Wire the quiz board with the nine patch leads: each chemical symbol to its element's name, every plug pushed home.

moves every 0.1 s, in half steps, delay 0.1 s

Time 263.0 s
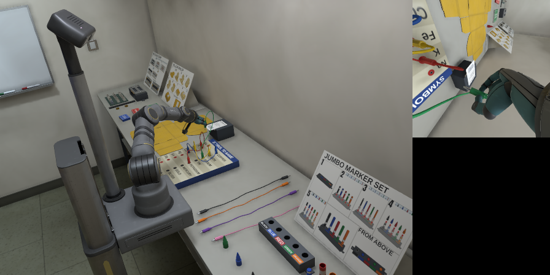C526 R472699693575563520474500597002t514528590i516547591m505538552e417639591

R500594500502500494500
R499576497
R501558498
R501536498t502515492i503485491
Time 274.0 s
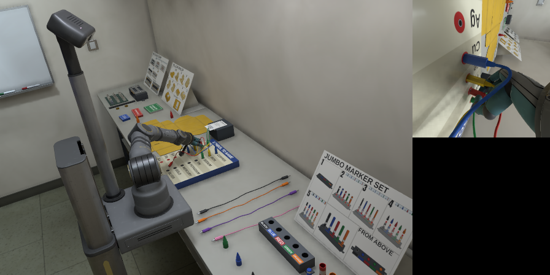C526 R462726690573564522471500596002t514527590i515547592m505537554e409655593

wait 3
R504504500500490500500
R503508499500482500500
R501512496500478500500t502518490m500501500
R500514496500478500500
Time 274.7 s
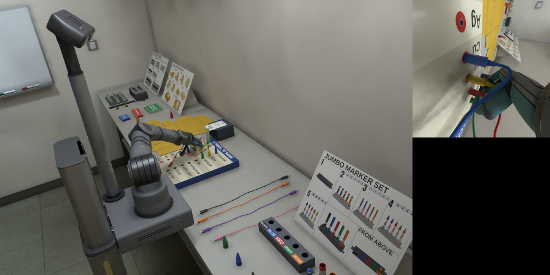C526 R462726690573564525468500595002t514527590i516547593m505537553e410653593

R502516494
R505518493497494501500
R509516495497506501500
R510514496497516501500
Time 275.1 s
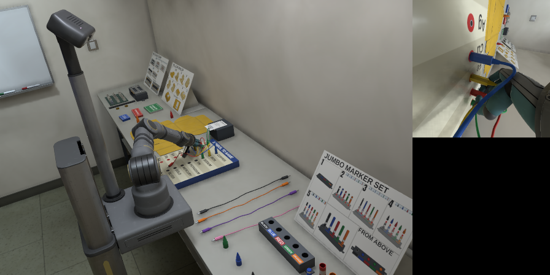C526 R462727690570564532460499591002t513527590i515547593m505538553e414651593

R512514498498524499500
R510514502498528499500
R508512501498530499500
R504512500498530499500
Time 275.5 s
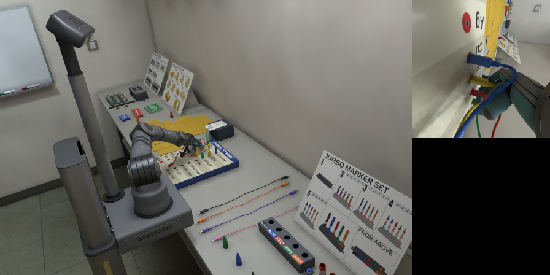C526 R462727690573564524469499595003t513527590i516547592m505538553e410655593

R503512499500524500500
R503512497500518500500
R504512495500512500500
hold
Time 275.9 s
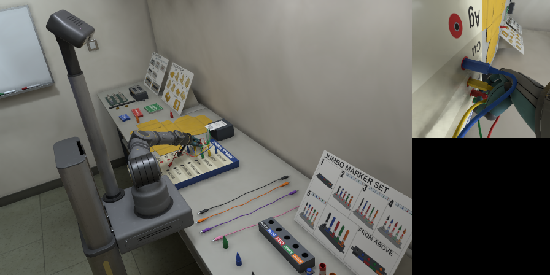C526 R462727690575564514482499598003t512527590i516546592m505538553e406663592

hold
hold
hold
hold
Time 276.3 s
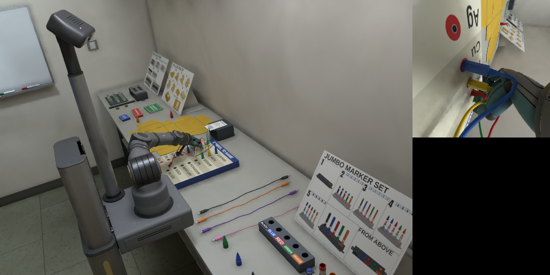C526 R462727690576564513485499599003t512527590i516546592m505538553e405664592

hold
R506506496i504482488
R506500496t504513494i502488492m500499502
Rt503503499i500501498m500500505
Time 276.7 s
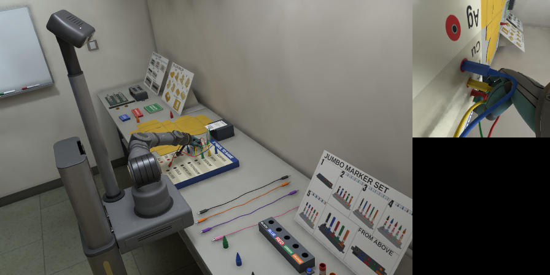C526 R462727690576564512485499599003t512527590i515546592m505538553e405664592

Rt502495500i498510499m500498507
Rt502494501i499511500m500499507
Rt502493501i498511500m500499504
R501492498i499504500m500500504
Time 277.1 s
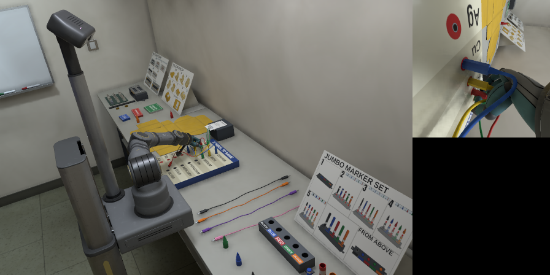C526 R462727690576564512485499599009t514524590i515554591m505536559e405664592

R501484498
R497474497m500501504
R496466499499502502500i500499500
R496466499499506502500
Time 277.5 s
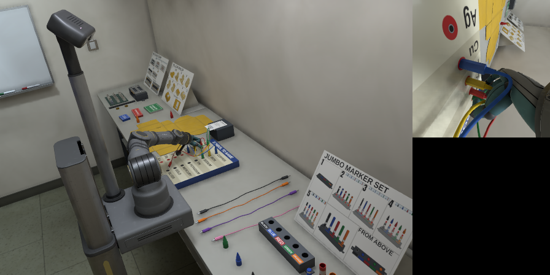C526 R462726689576564512485500599015t515520591i514558591m505536562e404662592

R498468499500512500500t499501500m499500500
R500474500500518500500t499502500m500500499
R500480500500524500500
R502486501500530500500
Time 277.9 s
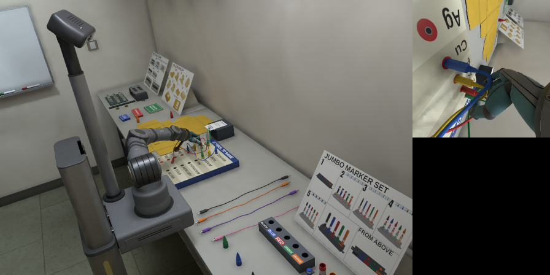C526 R462721689576564508490500600014t514520591i514558591m505537563e403660591

R503492499500532500500
R501494498500532500500
R501494498500530500500
R501492498500524500500
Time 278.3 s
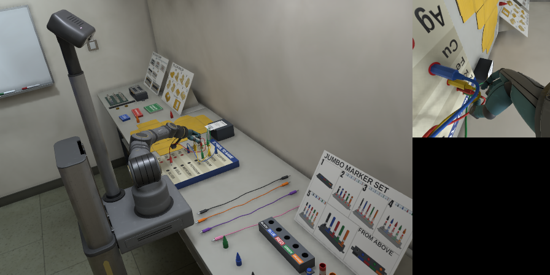C526 R462719689576565495507500600013t514521591i514558591m505537563e406665592

R503492497500516500500
hold
R501496496500504500500
hold
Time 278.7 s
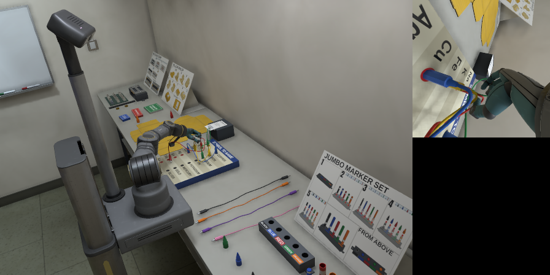C526 R462718689575564487517500598013t514521591i514558591m505537563e413668593

hold
hold
hold
hold
Re507492503
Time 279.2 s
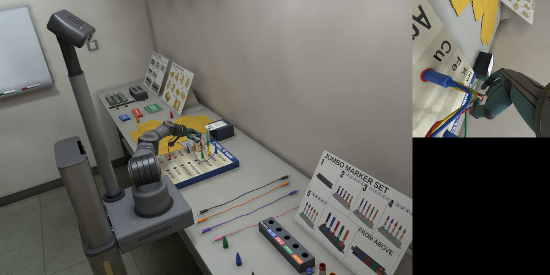C526 R462718689575564486518500598013t514521591i514558591m505537563e413668593

hold
Re511484504
Re515482506
hold
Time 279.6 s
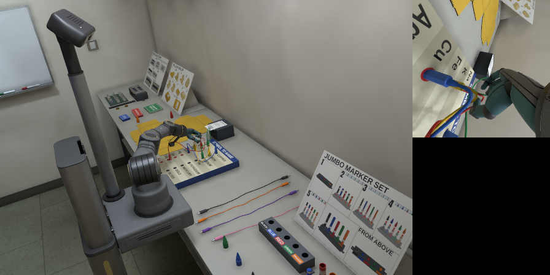C526 R462718689575564486518500598013t514521591i514558591m505537563e414667593

R500498500500500500500e516488502
Re519488501
hold
hold
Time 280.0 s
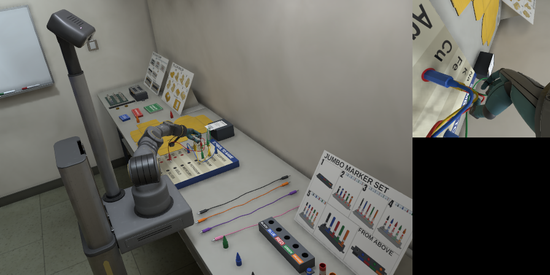C526 R462718689575564486518500598013t514521591i514558591m505537563e417665594

hold
hold
hold
hold
R503480499506500491500
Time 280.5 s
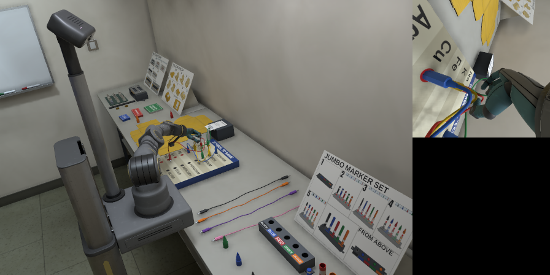C526 R462718689575564486518500598013t514521591i514558591m505537563e418664594

R506462502514498482500
R505440504523496470500
R503426508528494462500
R498412510532490457500
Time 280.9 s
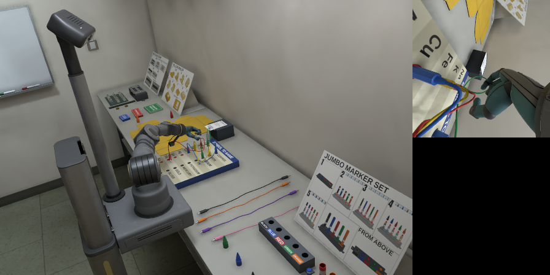C526 R462712690582557492517491598013t514521591i514558591m505537563e413661594

R491404512536484452500
R480398511542478450500
R471396512546474450500
R462398509547468452500
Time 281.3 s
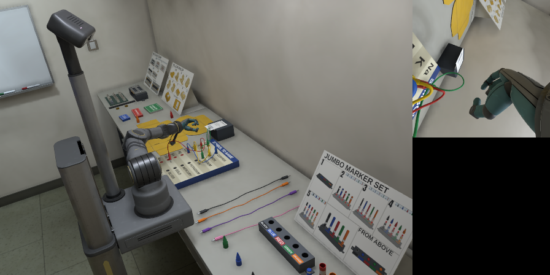C526 R461697692594534508503469595013t514521591i514557591m505537563e401660591

R457404506548464455500
R450412501547460458500
R449420499547458463500e479594461
R450434495543460468500e493580469
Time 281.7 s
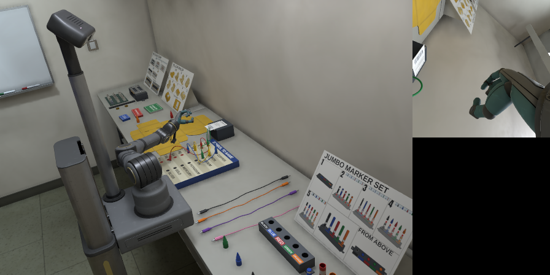C526 R455681694595507531477449582013t514521591i514557591m505537563e391672585

R458448492538462474500e503562477
R471468493
R485484494514484491500
hold
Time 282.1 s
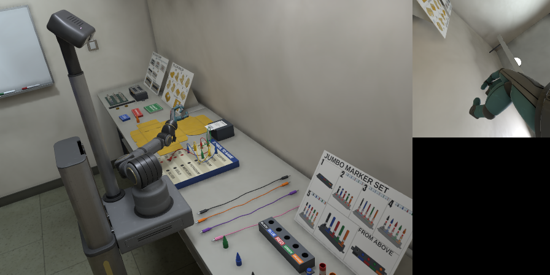C526 R448673694587487547456439566013t514521591i514557591m505537563e390682581

hold
hold
hold
hold
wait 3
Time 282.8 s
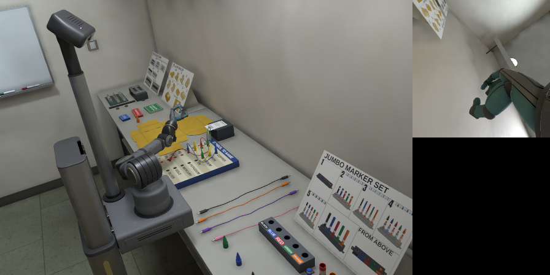C526 R448673694586485549454438564013t514521591i514557591m505537563e390684580

hold
R503484499e497488503
R503464499e490474504
R503440499e483460506
R503422499e479444509
R503410499e478440506
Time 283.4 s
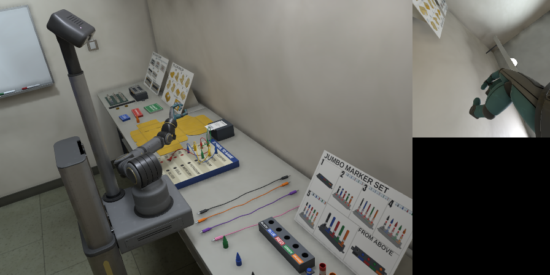C526 R448668694586485549454438564013t514521591i514557591m505537563e389681581

R503406497e481442505
R503412497e488458504
R503424497
R503448497
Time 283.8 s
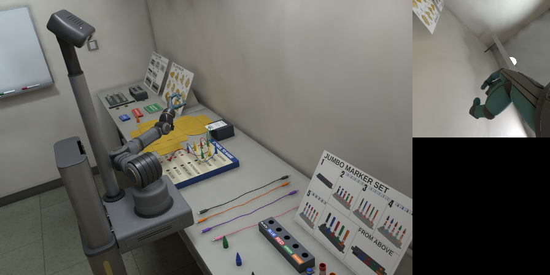C526 R448654694586485549454438564013t514521591i514557591m505537563e386672582

R503472499
hold
hold
hold
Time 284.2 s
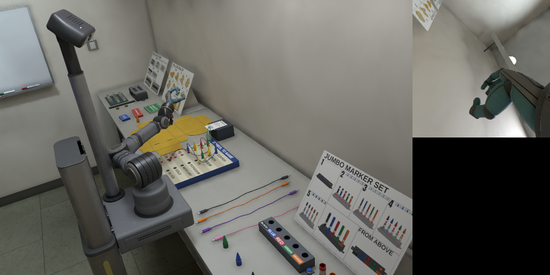C526 R448648694586486549454438564013t514521591i514557591m505537563e385670582

hold
B500504500
B500515500
B499530500
B498543500
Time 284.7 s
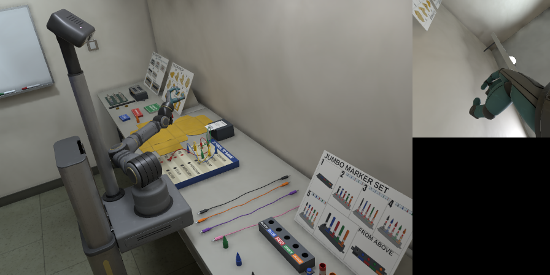C526 R447648695586485549454438563013t514521591i514557591m505537563e384670584

B498552500
B498557500
B499557500
B499550500
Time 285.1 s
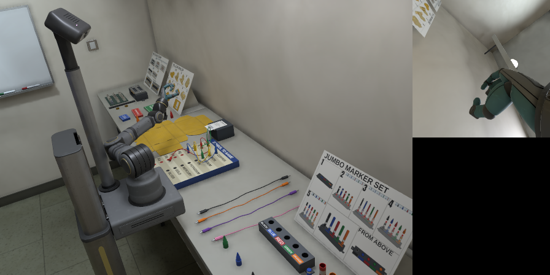C526 R437648715586485549454438564013t514521591i514557591m505537563e375670603

B499540500
B499526500
hold
hold
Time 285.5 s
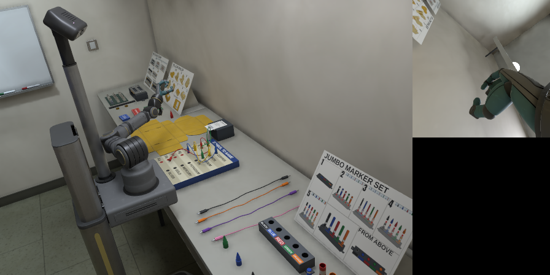C526 R430648731586485549454439564013t514521591i514557591m505537563e367670619

B500500500
Re500484504
Re496456505
Re498430510
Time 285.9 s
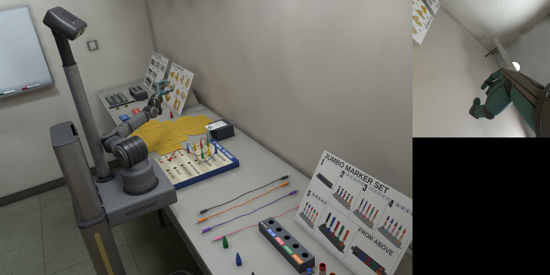C526 R430648731586485549454438564013t514521591i514557591m505537563e367669620

R503498497
Re510412508
Re520404510
R499500497500500500500e525402508
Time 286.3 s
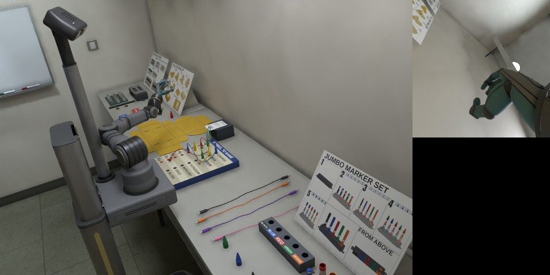C526 R430648731586485548454439564013t514521591i514557591m505537563e367660621

R495506485498504499500e513432501
R492518471497512497500
R490532451495524496500
R489544435492536499500e471480475
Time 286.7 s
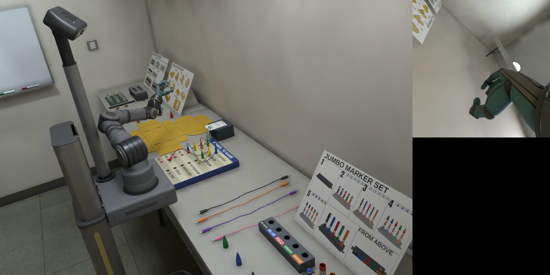C526 R429649729587485547455439565013t514521591i514557591m505537563e369647621

R488554422486550507500e473468472
R488560418478560517500
R487560419467566530500
R489558425457568543500
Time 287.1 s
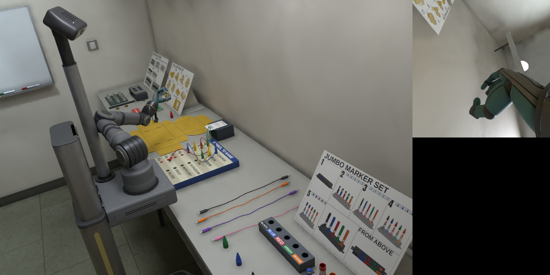C526 R428657718596489526472443577013t514521591i514557591m505537563e365643617

R492556430445566558500
R493554437434560568500
R493550443425550575500
R493546448419538579500
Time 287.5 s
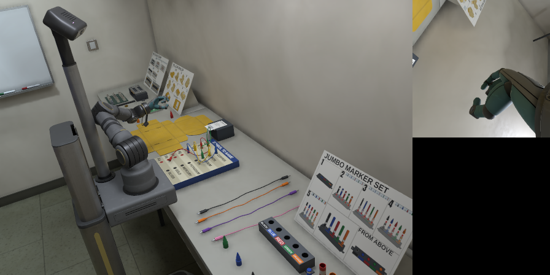C526 R426667706598516490515464592013t514521591i514557591m505537563e368632615

R494544450416524581500
R495544453413512582500
R496546455413500582500
R497546458415490582500
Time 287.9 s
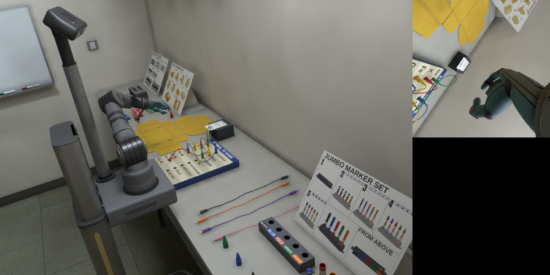C526 R424676697581543460536518592013t514521591i514557591m505537563e381623617

R499548459421480585500
R501548460426472589500
R503550460433464592500
R502552462442460597500
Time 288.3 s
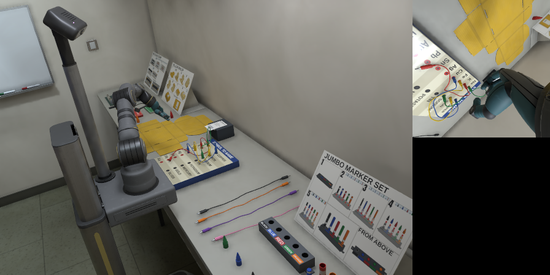C526 R423684690563553444510567574013t514521591i514557591m505537563e395623621

R504554463452456599500
R503556465461456603500
R505558465472456607500
R507560466482458609500
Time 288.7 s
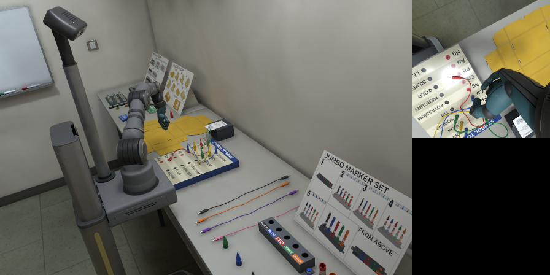C526 R422693684546564439456576547013t514521591i514557591m505537563e409629625

R508564469494464607500
R509564471502470602500
R510564476508478592500
R508560480512484578500
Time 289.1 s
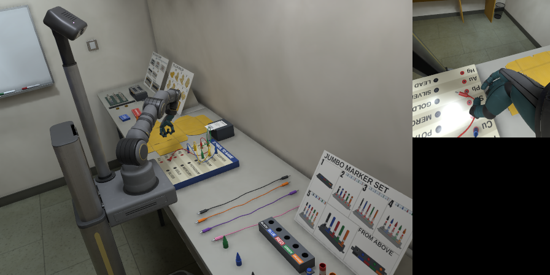C526 R421703679518579441413540528013t514521591i514557591m505537563e423641626

R507558483511492558500
R503556486508496540500
R502552490504498523500
R501546492502500512500
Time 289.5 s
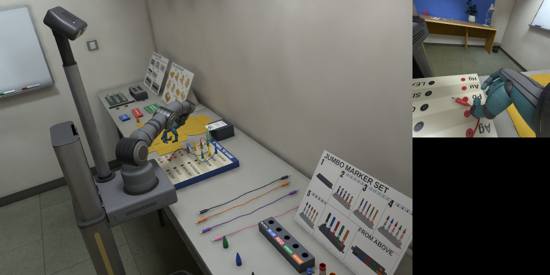C526 R421713677492584446403505523013t514521591i514557591m505537563e430654626

R501532496
hold
R501506498
hold
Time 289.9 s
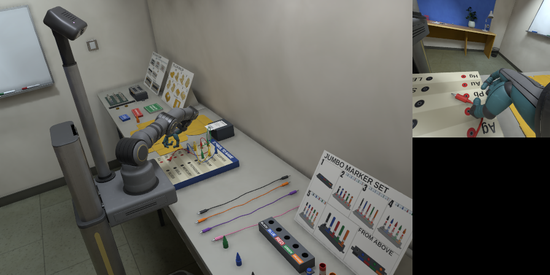C526 R421719676487584447403500523013t514521591i514557591m505537563e430660626

hold
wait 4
R498498499
hold
hold
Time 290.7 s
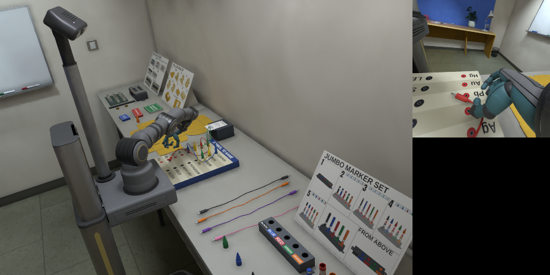C526 R421719676487584447403500523013t514521591i514557591m505537563e431660626

R497506486500498500500
R493518474
R492530460500496500500
R488538454500494500500
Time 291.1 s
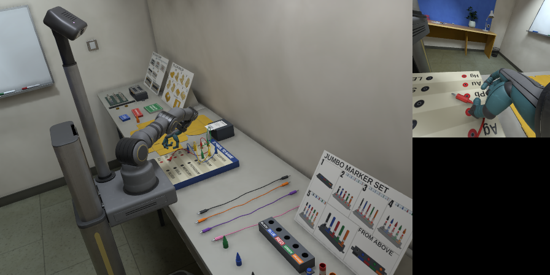C526 R421720675488584447403500522013t514521591i514557591m505537563e432657625

R490542460
R492542467500496500500
R496538479
R497530486
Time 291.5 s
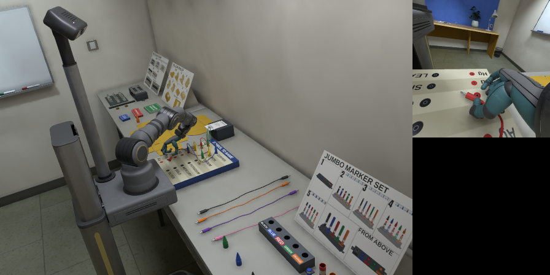C526 R419726669489584447402500520013t514521591i514557591m505537563e434653623

R499520493
hold
hold
hold
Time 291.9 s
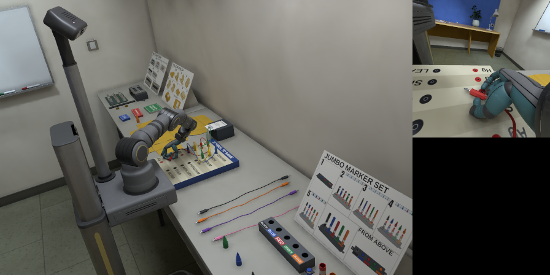C526 R418730667489584446402500519013t514521591i514557591m505537563e435654623

hold
Rt500504500i500496501
hold
Ri500495500
Ri501494500
Rt501502500i501494500
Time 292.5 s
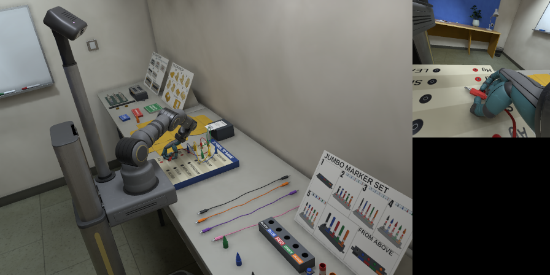C526 R418731667489584446402500519008t514525591i515554592m505537563e435654623

Rt500502500i500495500
Rt500503500i500494500
Rt500500498i501498498m500500499
Rt500504497i501495496m500500498
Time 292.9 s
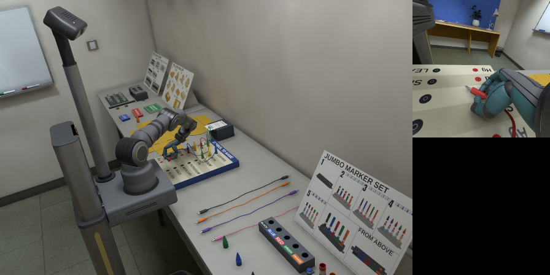C526 R418731667489584446402500519004t515526591i515549593m506537563e435654623

Rt501508495i502492494m500500497
hold
Rt501509497i501492497m500500497
Rm500500497
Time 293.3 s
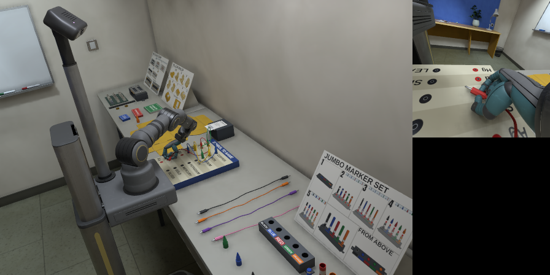C526 R418731667489584446402500519003t515527589i516547591m506537560e435654623

Ri501492496
Rm500500497
hold
hold
R503484497t502512494i503488492m500500498
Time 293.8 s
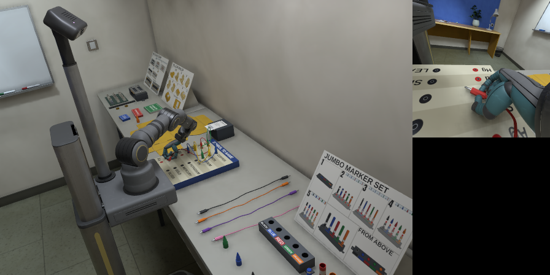C526 R418731667489584446402500519002t514527590i515547592m506537556e435654623

R505468493t502514493i503487491m500500498
R509446488500500496500t502515493i503485491
R514430482497500490500m500501498
R519420475490502477500
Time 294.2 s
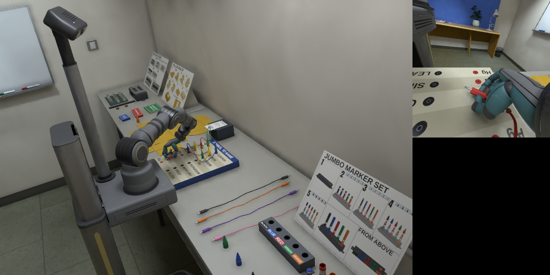C526 R419727666490584446402500519002t514528590i516547591m506537554e435650623

R523414468483504461500
R526410461476510441500
R530406456474516425500
R536406448476526410500
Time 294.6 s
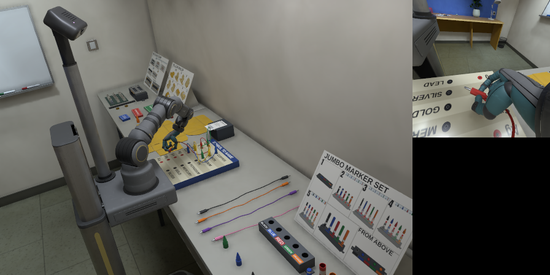C526 R423714662504580441404519521002t514527590i516546592m506538552e433635620

R542408444479532401500
R551418437484540395500
R557430432489546394500
R565446429496550393500
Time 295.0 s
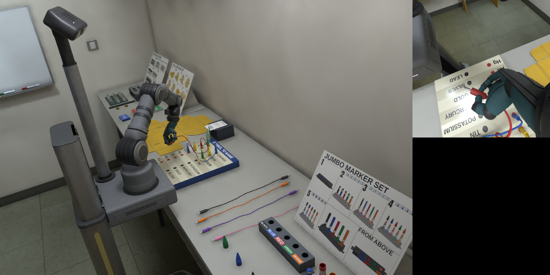C526 R429700653530563428430566528002t514527590i516546592m506538552e423617613

R571458425501552395500
R577472421507552395500e443456460
R583484417514552396500
R590492415522552397500
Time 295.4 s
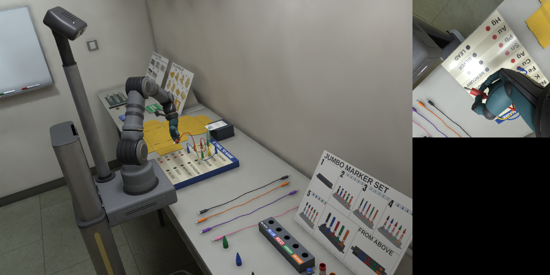C526 R440692641538541417487591539002t514527590i516546592m506538552e413607606

R596496418530550398500
R605498437541548402500
R605498464554542408500
R569500517568522417500
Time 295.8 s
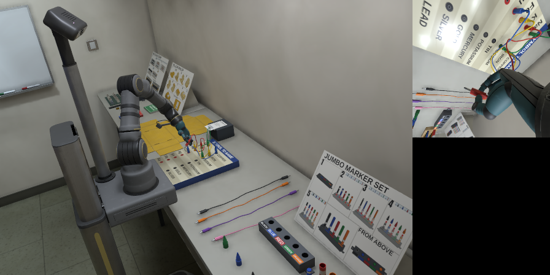C526 R454690628534533412547575546002t514527590i516546592m506538552e408603602

R519504566575496427500
R465510594575474442500
R429520601570462459500
R417544589558460474500
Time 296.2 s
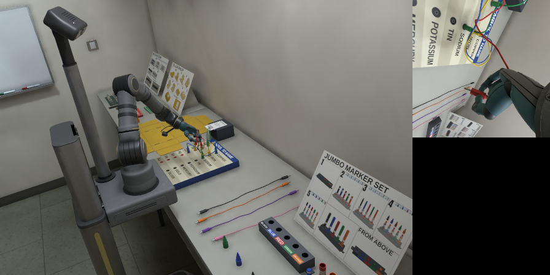C526 R461691634545547424573529562002t514527590i516546592m506538552e402603602

R420570576545464486500
R439592555528474494500
R459602537
R477598521506492500500
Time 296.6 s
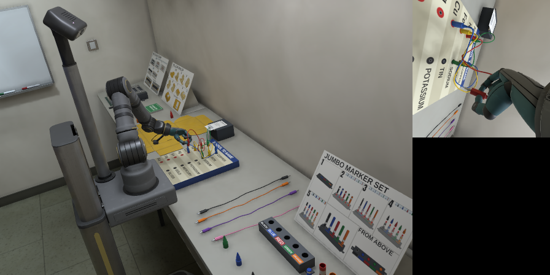C526 R450701648564558449561502579002t514527590i516546592m506538552e394607606

R489588511e472562553
R496572505
R499556502
R499534502
